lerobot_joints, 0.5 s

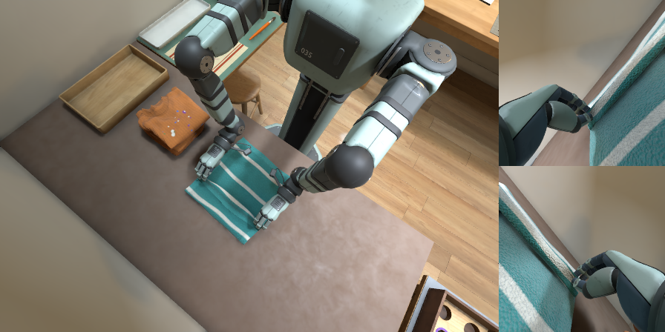R joints 88 1 15 104 -9 89 -26, 499 -106 809, 59 1 -80, 80 6 59, 1, tips 14 36 102, 18 50 105, 3 50 105, -11 45 102. L joints 90 0 8 104 -11 87 -21, 503 133 808, 59 -2 -81, -81 6 -59, 0, tips 13 -35 103, 17 -48 105, 3 -47 106, -11 -41 103. Torso joints 779. Base. Camera 651 145 1616, -32 -18 -93, -63 78 7
{"right_j1.pos": 88.0, "right_j2.pos": 1.1, "right_j3.pos": 14.6, "right_j4.pos": 103.7, "right_j5.pos": -8.6, "right_j6.pos": 88.9, "right_j7.pos": -25.5, "right_grip.pos": 1, "right_thumb_x.pos": 14.2, "right_thumb_y.pos": 36.5, "right_thumb_z.pos": 102.0, "right_index_x.pos": 18.2, "right_index_y.pos": 50.2, "right_index_z.pos": 105.3, "right_middle_x.pos": 3.2, "right_middle_y.pos": 50.1, "right_middle_z.pos": 105.0, "right_ring_x.pos": -10.9, "right_ring_y.pos": 44.5, "right_ring_z.pos": 102.0, "left_j1.pos": 89.8, "left_j2.pos": 0.1, "left_j3.pos": 8.1, "left_j4.pos": 104.4, "left_j5.pos": -11.1, "left_j6.pos": 87.5, "left_j7.pos": -20.8, "left_grip.pos": 0, "left_thumb_x.pos": 13.2, "left_thumb_y.pos": -34.8, "left_thumb_z.pos": 102.7, "left_index_x.pos": 17.1, "left_index_y.pos": -47.8, "left_index_z.pos": 105.4, "left_middle_x.pos": 2.9, "left_middle_y.pos": -47.1, "left_middle_z.pos": 105.6, "left_ring_x.pos": -10.7, "left_ring_y.pos": -41.5, "left_ring_z.pos": 102.5, "t1.pos": 778.9, "forward.pos": 0.0, "left.pos": 0.0, "turn_left.pos": 0.0}

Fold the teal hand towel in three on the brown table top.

{"right_j1.pos": 88.4, "right_j2.pos": 1.8, "right_j3.pos": 15.3, "right_j4.pos": 106.3, "right_j5.pos": -8.3, "right_j6.pos": 89.4, "right_j7.pos": -26.2, "right_grip.pos": 0, "right_thumb_x.pos": 14.7, "right_thumb_y.pos": 47.9, "right_thumb_z.pos": 97.0, "right_index_x.pos": 17.1, "right_index_y.pos": 39.4, "right_index_z.pos": 101.3, "right_middle_x.pos": 3.2, "right_middle_y.pos": 45.8, "right_middle_z.pos": 103.2, "right_ring_x.pos": -10.9, "right_ring_y.pos": 44.9, "right_ring_z.pos": 102.0, "left_j1.pos": 90.5, "left_j2.pos": 0.4, "left_j3.pos": 8.3, "left_j4.pos": 107.3, "left_j5.pos": -11.0, "left_j6.pos": 88.0, "left_j7.pos": -21.1, "left_grip.pos": 0, "left_thumb_x.pos": 14.8, "left_thumb_y.pos": -49.7, "left_thumb_z.pos": 96.3, "left_index_x.pos": 16.9, "left_index_y.pos": -36.7, "left_index_z.pos": 101.0, "left_middle_x.pos": 3.6, "left_middle_y.pos": -40.6, "left_middle_z.pos": 103.2, "left_ring_x.pos": -10.7, "left_ring_y.pos": -42.3, "left_ring_z.pos": 102.5, "t1.pos": 778.9, "forward.pos": 0.0, "left.pos": 0.0, "turn_left.pos": 0.0}
